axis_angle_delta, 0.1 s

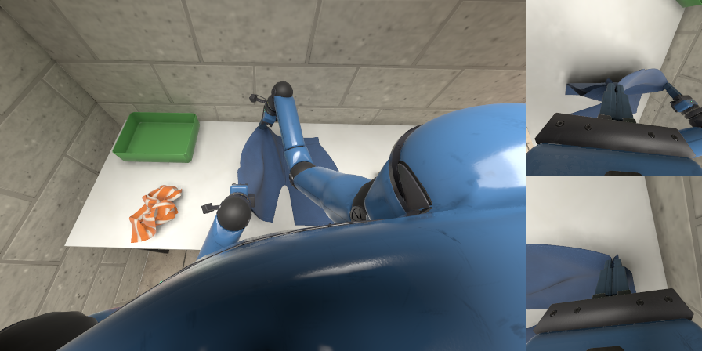R 651 -245 147, 25 26 -93, 87 -49 10, 4. L 334 -43 213, 52 -17 -84, 77 -34 55, 4. Base. Head -22 63. Camera 89 -23 814, 42 -17 -89, -38 -93 0

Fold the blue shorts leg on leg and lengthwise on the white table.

right position: 0.0 -0.6 0.1; rotation: 0.91 -0.36 0.20 7.4; gripper: 0.2
left position: -0.2 -0.1 0.0; rotation: 0.51 -0.65 0.56 1.3; gripper: 0.3
base: 0.0 0.0 0.0
